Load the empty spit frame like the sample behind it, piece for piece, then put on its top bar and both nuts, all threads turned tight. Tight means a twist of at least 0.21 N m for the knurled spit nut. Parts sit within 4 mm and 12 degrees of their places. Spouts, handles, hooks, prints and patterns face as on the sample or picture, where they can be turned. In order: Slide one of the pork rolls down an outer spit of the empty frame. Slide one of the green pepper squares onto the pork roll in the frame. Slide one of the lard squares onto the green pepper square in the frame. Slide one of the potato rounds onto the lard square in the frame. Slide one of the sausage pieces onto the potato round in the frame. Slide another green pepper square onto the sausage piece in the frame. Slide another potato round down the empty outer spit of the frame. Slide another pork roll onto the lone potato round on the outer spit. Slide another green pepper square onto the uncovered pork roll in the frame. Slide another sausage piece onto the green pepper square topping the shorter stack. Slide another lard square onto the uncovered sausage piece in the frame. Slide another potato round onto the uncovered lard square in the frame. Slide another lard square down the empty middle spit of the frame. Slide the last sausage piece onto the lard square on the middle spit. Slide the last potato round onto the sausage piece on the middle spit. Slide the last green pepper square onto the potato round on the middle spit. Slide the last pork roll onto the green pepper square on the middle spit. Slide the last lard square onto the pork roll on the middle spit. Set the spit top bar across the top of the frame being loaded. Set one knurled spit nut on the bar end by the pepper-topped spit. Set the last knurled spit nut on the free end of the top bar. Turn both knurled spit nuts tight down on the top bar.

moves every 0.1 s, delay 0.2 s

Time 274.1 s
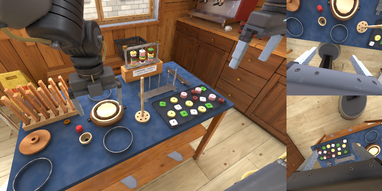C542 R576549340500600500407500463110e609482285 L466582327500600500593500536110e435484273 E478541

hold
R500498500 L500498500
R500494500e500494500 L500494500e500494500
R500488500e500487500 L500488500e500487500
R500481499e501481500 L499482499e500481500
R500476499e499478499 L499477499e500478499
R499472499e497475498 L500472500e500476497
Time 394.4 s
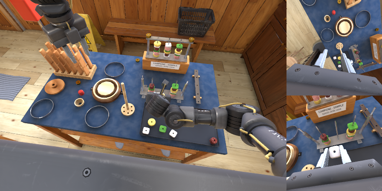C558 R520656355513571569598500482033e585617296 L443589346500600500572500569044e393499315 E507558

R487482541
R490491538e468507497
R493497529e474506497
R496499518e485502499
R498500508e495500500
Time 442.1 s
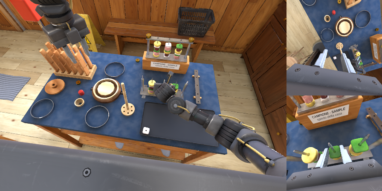C558 R532673374512570570599500484036e582627284 L443589346500600500572500569044e393499315 E507558

hold
hold
R500502499
R500499499499500500510
R500499499499500500507
hold
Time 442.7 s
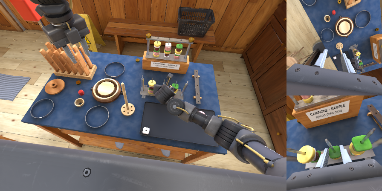C558 R532674374512570570599500484036e582627284 L443589346500600500572500569044e393499315 E507558

hold
R499498498
R498495491
R498491481e510501496
R503487467
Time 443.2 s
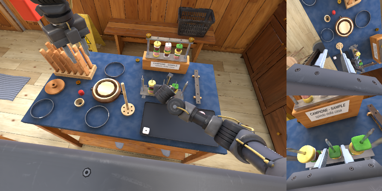C558 R531674373512571570599500484043e583627284 L443589346500600500572500569044e393499315 E507558

R511487458500500500505
R528494461
R543504470
R550509476e545497471
R551509477
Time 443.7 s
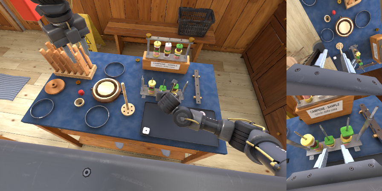C558 R538669356511570570599500484047e601624280 L443589346500600500572500569044e393499315 E507558

R551508477
R550508477
R549509477
R550509477
R546508479
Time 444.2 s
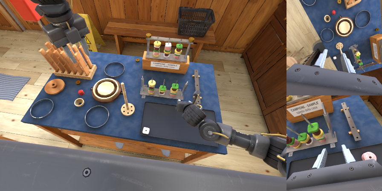C558 R564673344511571570599500484048e622620261 L443589346500600500572500569044e393499315 E507558

R542507481
R530504486
R518502491
R507501496
R503502499
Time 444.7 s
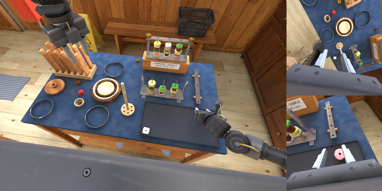C558 R584677334511571570599500484048e634612249 L443589346500600500572500569044e393499315 E507558

hold
hold
hold
R500511500
R501521500
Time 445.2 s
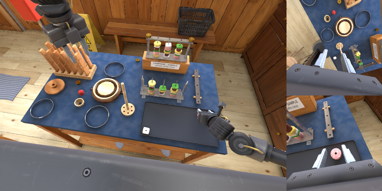C558 R586677333511571570599500484048e635612249 L443589346500600500572500569044e393499315 E507558

R501524499
R501519500
R500511500
hold
hold
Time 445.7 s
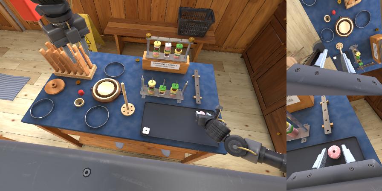C558 R586686333511571570599500484048e631615249 L443589346500600500572500569044e393499315 E507558

R500500499500500500485
hold
hold
hold
hold
R500499500500500500494
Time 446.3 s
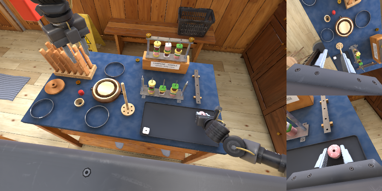C558 R586687333511571570599500484037e631615248 L443589346500600500572500569044e393499315 E507558

R499498500
R500489500
R498479501
R488470507500500500490
R475466514500500500490
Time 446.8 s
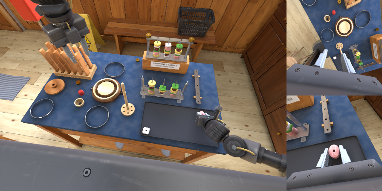C558 R586684333512571570599500484032e633614248 L443589346500600500572500569044e393499315 E507558

R464467520
R472479516500500500503
hold
R498499501
R501500499
